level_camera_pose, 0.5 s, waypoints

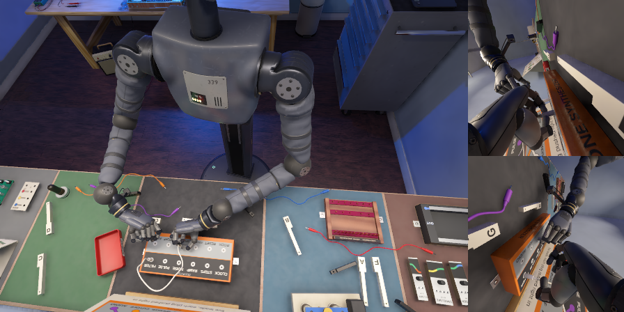R -360 840 103, 7 58 -81, 100 -2 6, 15, tips 17 25 106, 17 68 108, 6 43 74, -10 41 65, -21 39 59. L -254 883 89, -35 45 -82, 93 11 -34, 0, tips 17 -36 106, 19 -55 107, 7 -45 62, -10 -43 56, -22 -42 51. Base. Camera 944, -5 88 46, 100 6 0
R410710276507558419600498506015t500500500i500500500m500500500r500500500l500500500 L437721272465545418593511466000t500500500i500500500m500500500r500500500l500500500 B500500500

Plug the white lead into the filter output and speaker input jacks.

R410710276507558419600498507015i500501500m500500499l501500499 L437723272465546418593510466000t504481490i505519484r500501501
